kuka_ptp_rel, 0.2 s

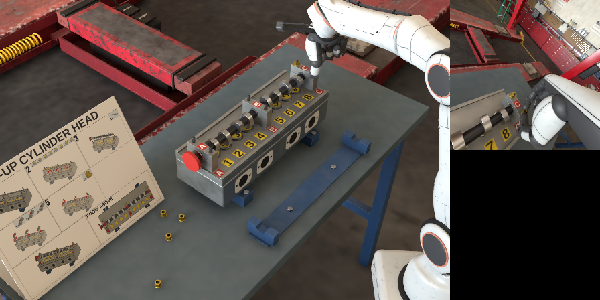R joints 60 13 96 -45 52 40, 326 -583 187, 0 0 -100, -12 -99 0, 1, tips 23 49 155, 26 79 157, 9 63 99, -14 59 88, -30 58 79. Torso joints 416. Base. Camera 478 805 1178, 5 -73 -68, -100 -7 0

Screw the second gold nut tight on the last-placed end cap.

PTP_REL {A1 0.00, A2 -0.08, A3 0.10, A4 0.04, A5 -0.11, A6 0.05}
GRIP(3.2)
SET_thumb({thumb_x -1.9, thumb_y -10.2, thumb_z 2.3})
SET_index({index_x -2.3, index_y 10.2, index_z 2.2})
